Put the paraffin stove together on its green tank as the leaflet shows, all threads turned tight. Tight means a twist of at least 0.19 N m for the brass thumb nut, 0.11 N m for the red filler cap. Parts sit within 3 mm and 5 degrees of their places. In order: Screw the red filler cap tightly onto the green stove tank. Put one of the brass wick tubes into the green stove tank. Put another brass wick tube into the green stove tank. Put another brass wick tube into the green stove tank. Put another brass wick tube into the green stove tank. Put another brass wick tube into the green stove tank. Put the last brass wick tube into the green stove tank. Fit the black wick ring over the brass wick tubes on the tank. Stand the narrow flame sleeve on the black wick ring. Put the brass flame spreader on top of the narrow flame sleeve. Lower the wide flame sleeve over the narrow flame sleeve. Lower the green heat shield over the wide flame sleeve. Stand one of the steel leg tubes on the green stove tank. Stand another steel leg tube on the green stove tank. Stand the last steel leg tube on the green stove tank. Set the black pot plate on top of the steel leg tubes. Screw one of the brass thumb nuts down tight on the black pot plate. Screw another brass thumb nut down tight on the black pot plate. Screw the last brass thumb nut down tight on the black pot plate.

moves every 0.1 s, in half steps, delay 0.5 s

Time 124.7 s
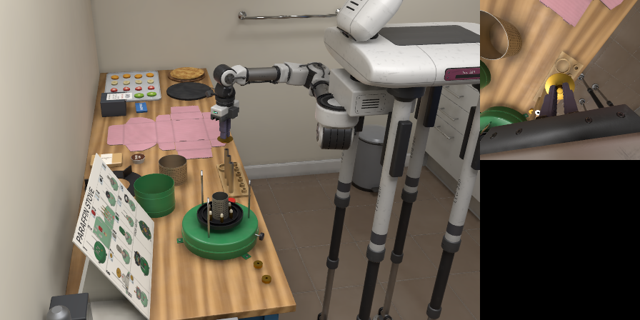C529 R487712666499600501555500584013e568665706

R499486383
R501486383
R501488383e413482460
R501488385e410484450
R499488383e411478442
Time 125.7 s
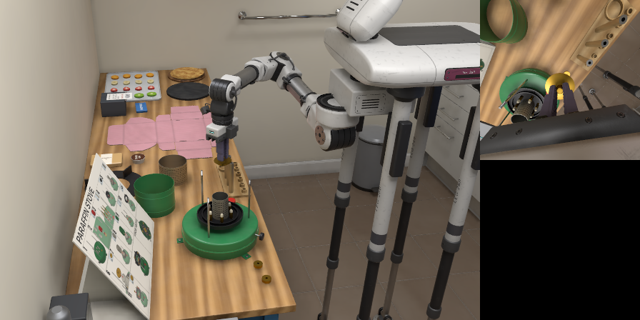C529 R488705609500600500555500584013e529653689

R498510414e434528429
R500530444e455534455
R499532474
R501518492
hold
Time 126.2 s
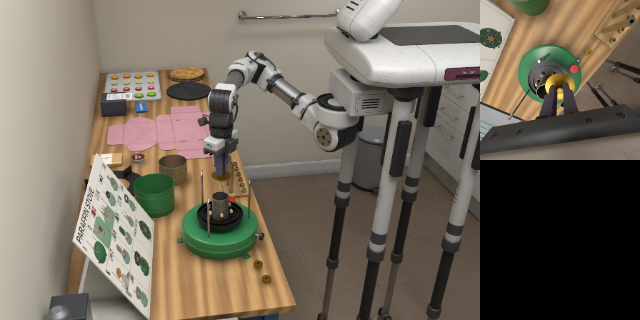C529 R488702580499600500555501584013e509649669

R500500500
hold
R500502500
R500510500
R500522500500498498500
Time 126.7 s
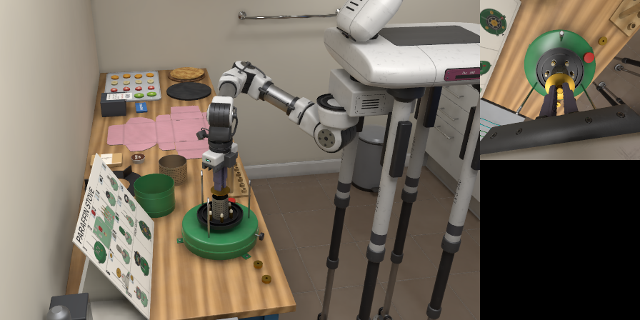C529 R488707572499600499555501584013e503653663

R500526498
R500522500
R500512500
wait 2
R500502500500500500540
R500502500500500500540
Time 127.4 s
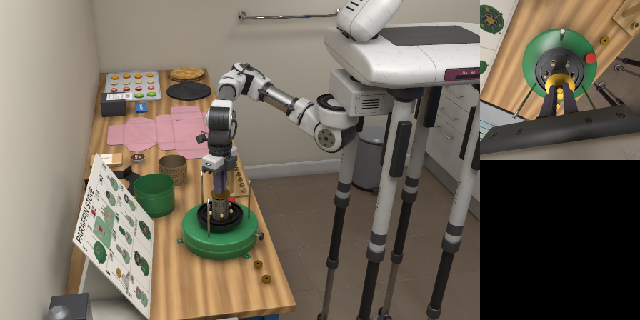C529 R488711572500600499554501584013e502656663

R500502500500500500540
R500502500500500500540
R500502500500500500540
R500502500500500500540
R500502500500500500540
R500500500500500500540
R500498500500500500540
R500498500500500500540
R500500500500500500540
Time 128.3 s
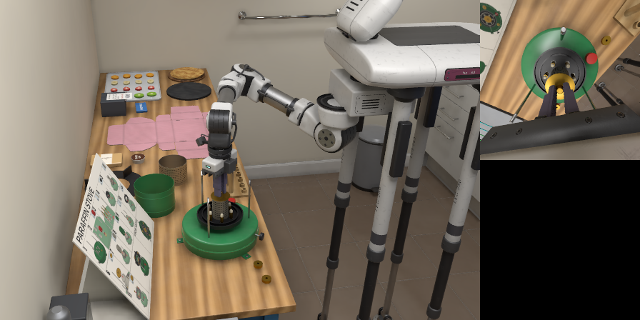C529 R488712572500600499554501584029e502656663

R500500500500500500531
hold
hold
hold
hold
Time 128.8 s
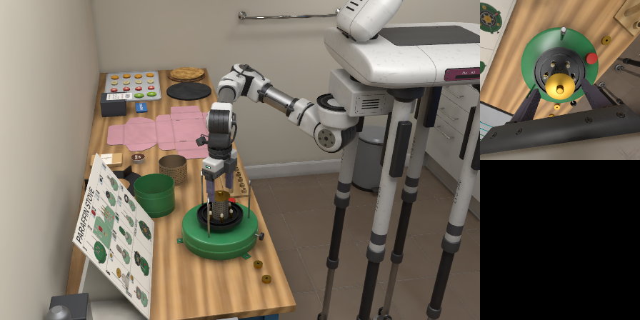C529 R488712572500600499554501584094e502656663

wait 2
R498490502
R497470506
R485464528500496500500
R467476560500488500500
R450498590500482500500
R443514603500480500500
R443522605500480500500
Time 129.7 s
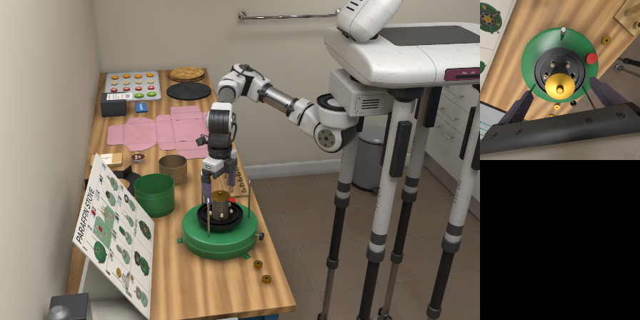C529 R488711573500600499554501584110e502655663

R443526603502478500500
R443528603502478502500
R443530603502480502500
R443530605500480500500
R443530603500480500500
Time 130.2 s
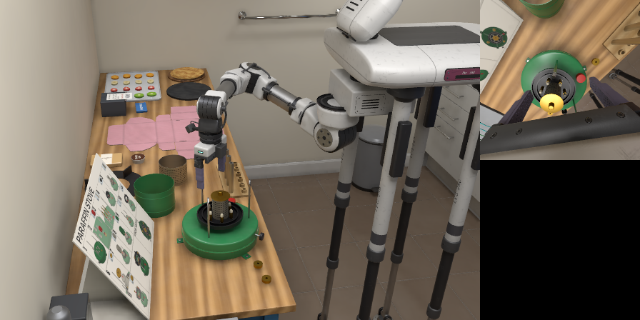C529 R477708591500600499544501590110e511661677

R441530603500480500500
R443530601500480502500
R443530603502478500500
R443530603502478502500
R445530601500480500500
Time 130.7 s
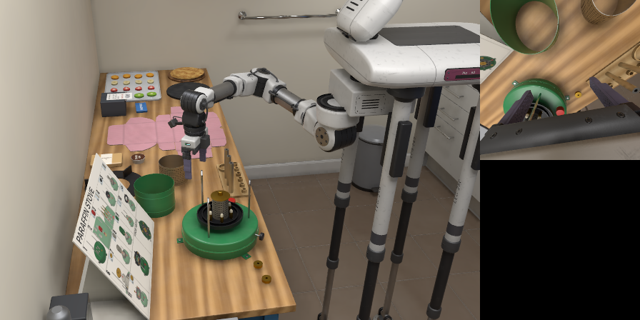C529 R464715614499600499528501596110e519667686

R446528595500482502500
R456522577500484502500
R468516556502488502500
R482510532
R491504513502498500500
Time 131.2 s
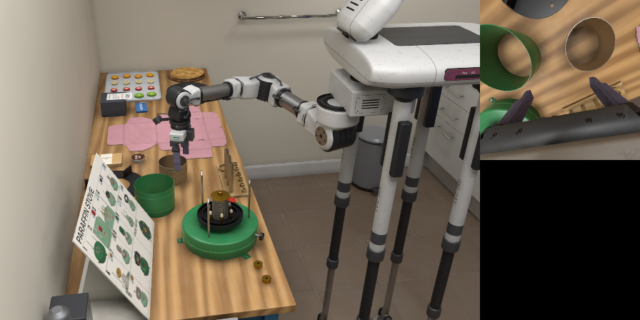C529 R448723642499600500509500600110e525675692

hold
hold
R500522500
R500544500
R500552500
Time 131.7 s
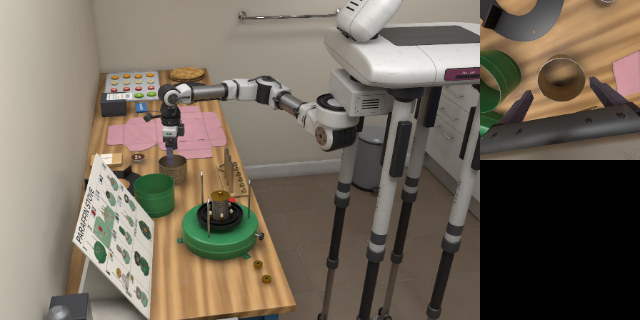C529 R440727658499600500499500600110e525676691

R500542500
R500524500
hold
hold
hold
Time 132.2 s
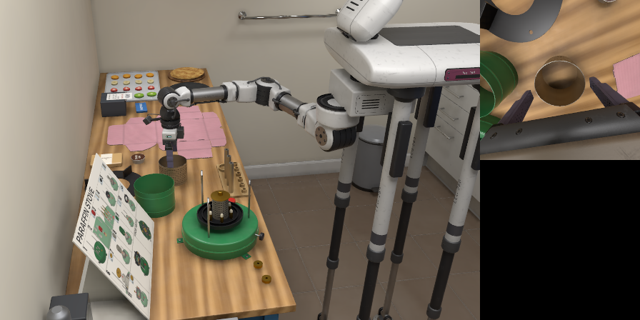C529 R440733658499600500499500600110e524680692

R500500500500500500460
R500500500500500500460
R500500500500500500460
hold
R500500500500500500460
R500500500500500500490
R500488500500500500490
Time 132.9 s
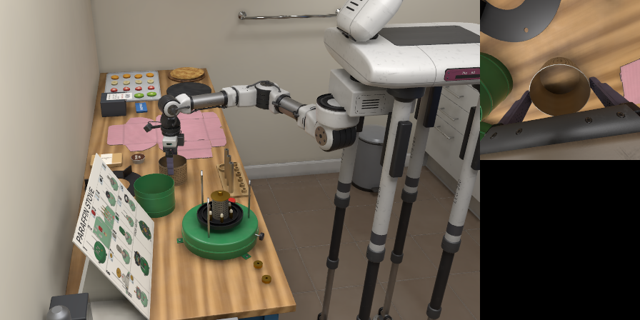C529 R440737658499600500499500600110e525681692

R500466500500500500490
R502434496
R505406491
R510390483
R515388472
R522394459
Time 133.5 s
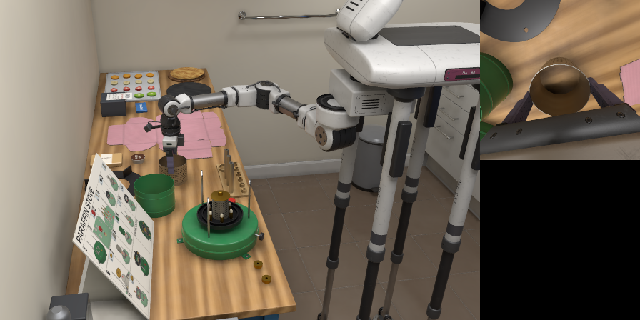C529 R440736658499600500499500600101e525680692

R528402446
R537414433e507434487
R544426423e508430485
R549440414
R550452408498500500500
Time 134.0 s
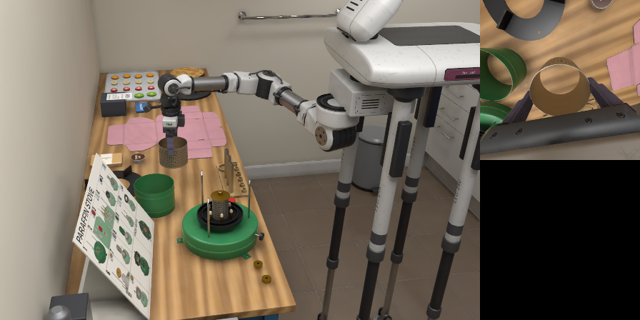C529 R442715654499600500499500600101e525669691

R551464404
R553470401
R555474399
R555474399
R553476399e470484467
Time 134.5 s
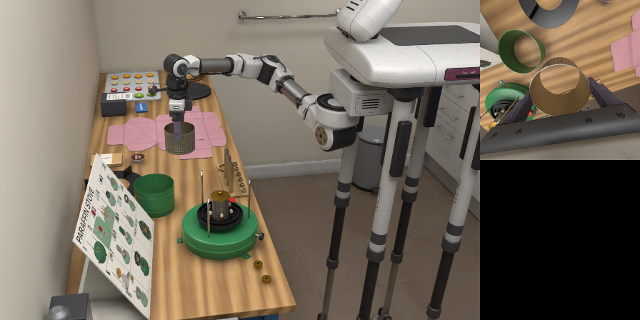C529 R453693635499600501499499600101e525653687

R553478401e467482461
R553480401e469476457
R555484401e472470453
R553494403e472474449
R552506406e462492448
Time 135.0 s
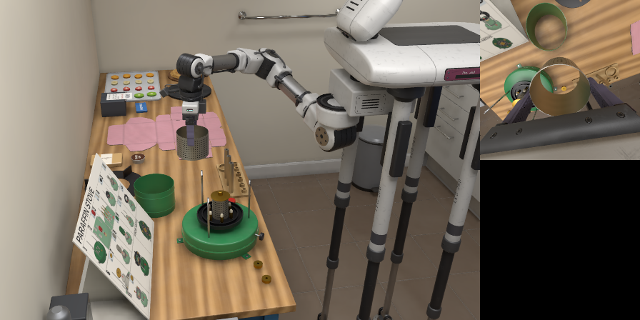C529 R466686610499600500499500600101e520647680

R545524414e458504452
R540546425e451530459
R528570448e455552473
R515586474e467556490
R503590492e480548504
